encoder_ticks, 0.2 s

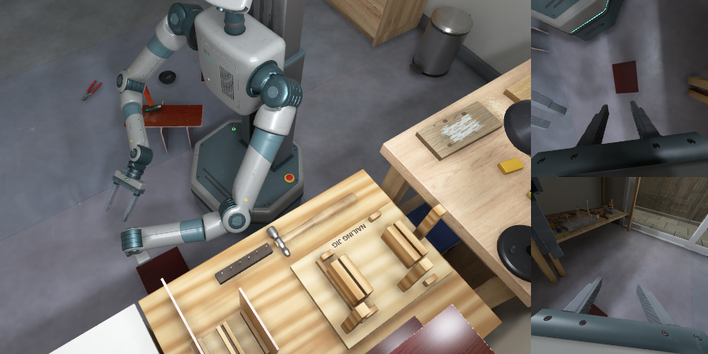R joints 30 31 -70 100 -12 -52 -112, 642 -86 451, 79 23 -57, 27 -96 0, 80. L joints 44 17 -44 69 -126 89 20, 664 123 455, -5 -25 -97, 20 95 -26, 51. Torso joints 477. Base. Camera 769 847 1987, -38 -36 -85, -72 69 3
2386,2397,1248,3190,1913,1456,777,80,2547,2244,1544,2830,610,3061,2271,51,477,0,0,2048

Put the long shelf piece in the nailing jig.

2385,2395,1248,3187,1910,1458,778,80,2546,2242,1543,2826,609,3058,2270,51,451,0,0,2048
